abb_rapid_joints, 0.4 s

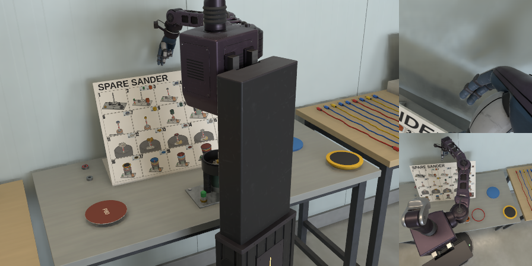R joints 90 39 -90 45 93 -68 38, 649 -292 410, -19 40 -90, 85 -38 -35, 47, tips 13 9 104, 20 69 105, 5 69 105, -9 34 55, -18 33 50. Torso joints 912. Base. Camera -846 923 952, 66 -63 -42, -70 -71 -4
MoveAbsJ [89.8,38.5,-89.7,44.6,92.6,-68.3,37.7], vmax, fine, tool0;
g_MoveTo 46.6;
Set_thumb [12.8,9.5,104.2];
Set_index [20.0,68.6,105.3];
Set_middle [5.2,68.8,105.3];
Set_ring [-8.5,33.7,55.4];
Set_little [-18.1,32.6,50.0];
Set_torso [912.1];
Set_base [0.0,0.0,0.0];

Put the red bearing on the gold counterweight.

MoveAbsJ [90.9,42.3,-91.2,50.2,89.3,-68.4,43.1], vmax, fine, tool0;
g_MoveTo 46.2;
Set_thumb [12.8,9.6,104.2];
Set_index [20.1,68.8,105.3];
Set_middle [5.8,68.9,105.3];
Set_ring [-8.6,33.8,55.9];
Set_little [-18.0,32.3,49.7];
Set_base [0.2,0.0,0.0];
